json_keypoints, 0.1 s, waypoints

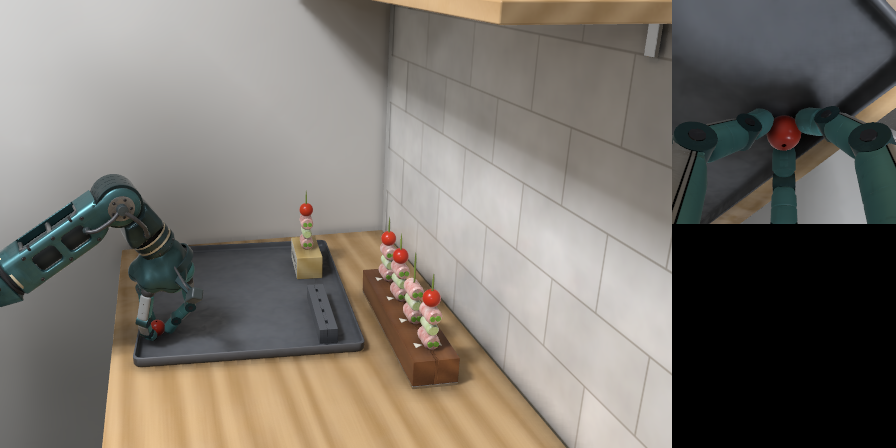R 322 96 24, -13 21 -97, -99 -3 12, 22, tips 0 -18 154, 16 9 154, -18 10 154. Base. Camera 355 -980 587, 22 91 -35, 97 -24 1
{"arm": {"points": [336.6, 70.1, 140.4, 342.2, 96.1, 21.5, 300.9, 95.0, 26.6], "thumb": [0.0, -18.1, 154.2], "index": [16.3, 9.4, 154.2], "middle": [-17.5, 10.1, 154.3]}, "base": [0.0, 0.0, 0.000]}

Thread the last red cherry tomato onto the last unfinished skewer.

{"arm": {"points": [336.3, 70.0, 139.2, 334.7, 95.0, 21.1, 308.1, 94.8, 24.4], "thumb": [0.0, -15.9, 151.0], "index": [11.4, 6.5, 149.9], "middle": [-11.7, 7.2, 149.8]}, "base": [0.0, 0.0, -0.001]}
